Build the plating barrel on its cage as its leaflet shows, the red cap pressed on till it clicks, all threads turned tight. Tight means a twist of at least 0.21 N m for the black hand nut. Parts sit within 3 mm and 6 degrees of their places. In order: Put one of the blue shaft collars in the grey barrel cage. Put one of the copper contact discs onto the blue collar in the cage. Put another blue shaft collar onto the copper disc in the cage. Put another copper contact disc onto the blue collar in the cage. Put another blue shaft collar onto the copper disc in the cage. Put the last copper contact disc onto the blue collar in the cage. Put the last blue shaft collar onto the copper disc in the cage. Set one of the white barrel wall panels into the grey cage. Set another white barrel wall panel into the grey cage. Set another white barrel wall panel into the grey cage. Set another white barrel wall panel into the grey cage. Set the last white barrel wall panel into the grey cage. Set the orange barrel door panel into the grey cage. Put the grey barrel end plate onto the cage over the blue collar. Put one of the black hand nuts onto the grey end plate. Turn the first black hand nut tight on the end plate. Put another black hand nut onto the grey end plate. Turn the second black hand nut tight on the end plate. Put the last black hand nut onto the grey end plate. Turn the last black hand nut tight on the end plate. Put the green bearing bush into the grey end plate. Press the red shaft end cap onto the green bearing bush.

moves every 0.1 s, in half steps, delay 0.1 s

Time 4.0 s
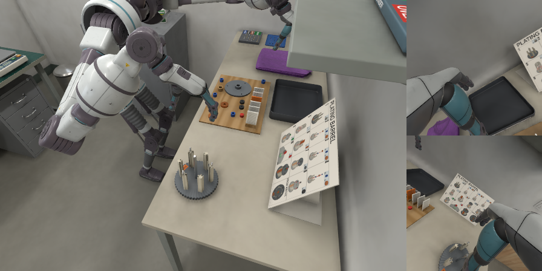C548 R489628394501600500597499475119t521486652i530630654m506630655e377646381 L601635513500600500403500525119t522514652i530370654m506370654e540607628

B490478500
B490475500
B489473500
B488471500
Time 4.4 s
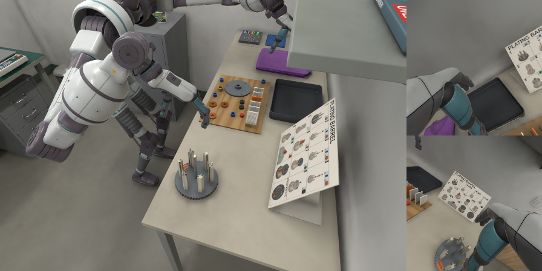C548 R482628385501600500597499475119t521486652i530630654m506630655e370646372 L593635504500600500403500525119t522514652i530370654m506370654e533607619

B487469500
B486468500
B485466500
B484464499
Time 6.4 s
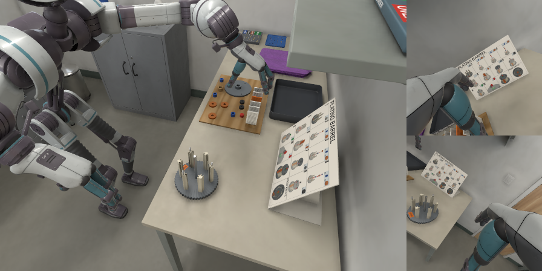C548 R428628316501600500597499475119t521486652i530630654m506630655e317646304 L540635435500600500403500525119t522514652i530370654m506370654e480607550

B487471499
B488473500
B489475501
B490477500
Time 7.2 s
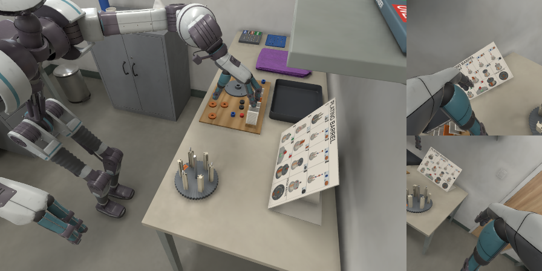C548 R415628299501600500597499475119t521486652i530630654m506630655e304647287 L527635418500600500403500525119t522514652i530370654m506370654e467607533

B496490500
B497494500
B498497500
hold
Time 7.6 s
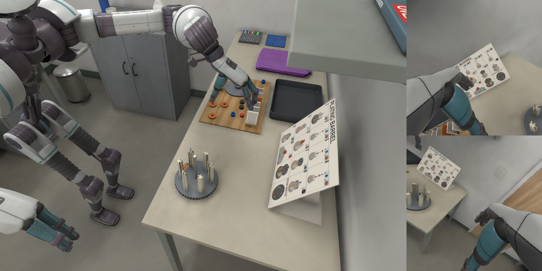C548 R413628297501600500597499475119t521486652i530630654m506630655e301647284 L524635415500600500403500525119t522514652i530370654m506370654e465607530

hold
hold
hold
hold
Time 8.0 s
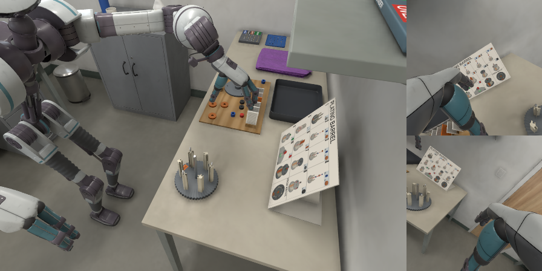C548 R413628297501600500597499475119t521486652i530630654m506630655e301646284 L525635416500600500403500525119t522514652i530370654m506370654e465607531

Le500490503
Le499468507
Le497448508
Le496440510
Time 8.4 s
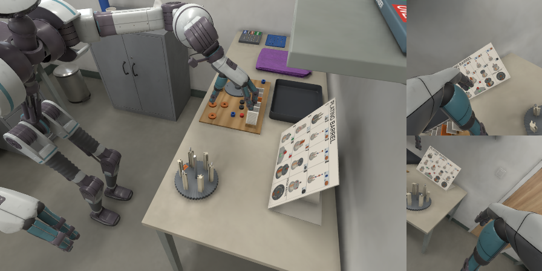C548 R413628297501600500597499475119t521486652i530630654m506630655e301646284 L525635416500600500403500525119t522514652i530370654m506370654e464601532

Le494438508
Le493438507
Le491438506
Le492444503
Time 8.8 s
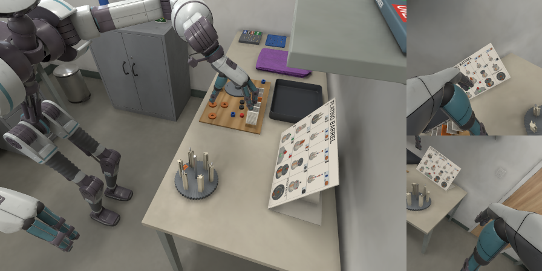C548 R413628297501600500597499475119t521486652i530630654m506630655e301646284 L525635416500600500403500525119t522514652i530370654m506370654e463588533

Le492440500
Le489438494
Le487438496
Le487438490
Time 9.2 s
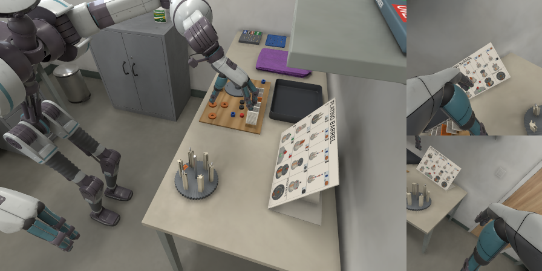C548 R413628297501600500597499475119t521486652i530630654m506630655e301646284 L525635416500600500403500525119t522514652i530370654m506370654e461574532

Le486440489
Le484442490
hold
hold
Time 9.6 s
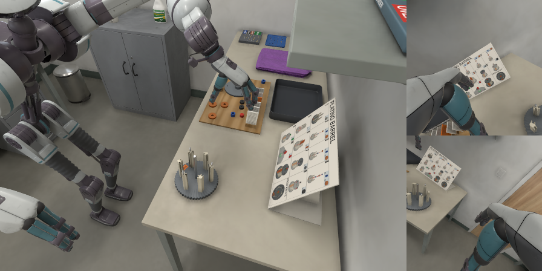C548 R413628297501600500597499475119t521486652i530630654m506630655e301646284 L525635416500600500403500525119t522514652i530370654m506370654e458564530

hold
hold
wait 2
Li499500500m500503500
Li497500500m500524497
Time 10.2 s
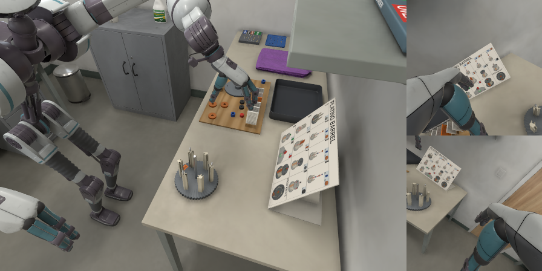C548 R413628297501600500597499475119t521486652i530630654m506630655e301646284 L525635416500600500403500525119t522514652i530370654m506370654e458564530

Li494500500m501557479
Li493500499m502568451
Lm502548445
Lm502519461
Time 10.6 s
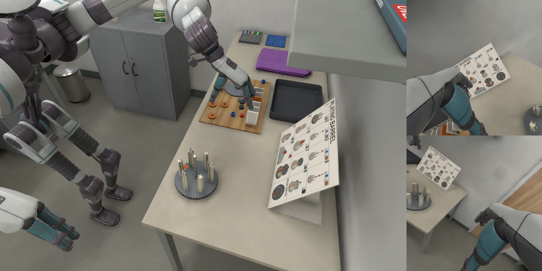C548 R413628297501600500597499475119t521486652i530630654m506630655e301646284 L525635416500600500403500525089t522514652i523373654m507437620e458564530

hold
Lm500501495
Lt500499500i499501500m500500498
L500506517t500496501i500504500e494496514
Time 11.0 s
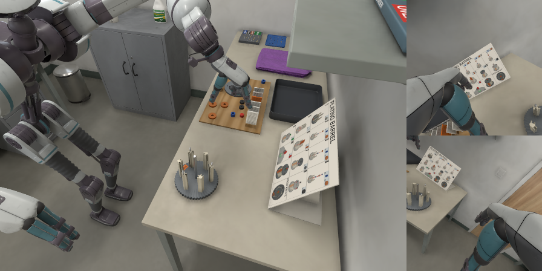C548 R413628297501600500597499475119t521486652i530630654m506630655e301646284 L525635416500600500403500525083t522514652i522375654m508446594e458564530

L498516538497502500500t500493501i500507500e489502537
L498526569t500491501i500507499
L497538599494504500500t500490501i500507499
L497542616494506500500t499490500i499507499e461540612
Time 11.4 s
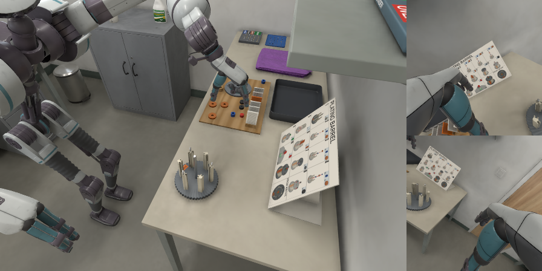C548 R413628297501600500597499475119t521486652i530630654m506630655e301647284 L524639426501600498403501526069t522505653i522385655m508445593e454568544

L497546622494506500500t500489500i500508500e453540612
L497544619494504500500t500489500i500510500e446540610
L497546619493504501500t500489500i500511500e443544602
L497544619493504501500t500489500i500511500e436548600
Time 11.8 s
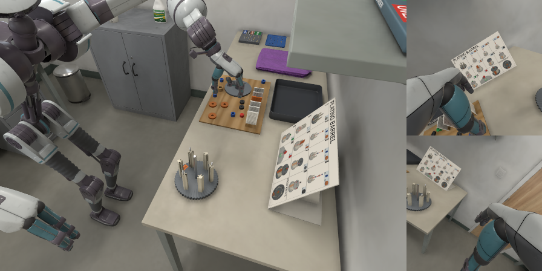C548 R413628297501600500597499475119t521486652i530630654m506630655e301647284 L524649452501600494405503530051t522492653i522396655m508445593e443577567

L495546620494504500500t500490500i500511500e433546592
L498546620494504500500t500490500i501511500e432542582
L498544617494504500500t500491500i500505500e430540575
L497548619494504500500t500491500i501505500e426548573
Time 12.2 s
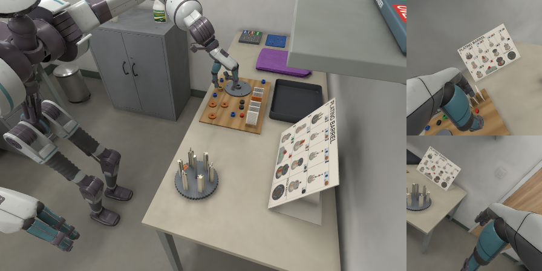C548 R413628297501600500597499475119t521486652i530630654m506630655e301647284 L523659477501599489406505533032t521479653i522409655m508446593e428586586

L497544619494504500500t500497499i500506499e426544565
L497548622493504501500t500501500i500501500e430540558
L498548620493504501500t500499500i500501500e432534551
L498544617494504500500t500499500i500501500e435532542
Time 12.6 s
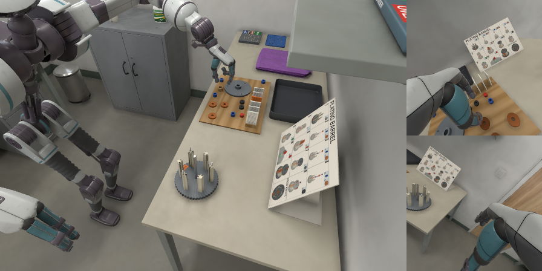C548 R413628297501600500597499475119t521486652i530630654m506630655e301647284 L522669503501599484407506536025t521475653i522413654m509446593e412595598

L498544617494504500500t501485497i502514497m500500498e439530535
L497546619494504500500t500498500i500501500m500500501e443528531
L495546620494504500500t500496500i500502500m500501500e450526524
L497546622496504501500t499504502i499493502m500500501e457520520
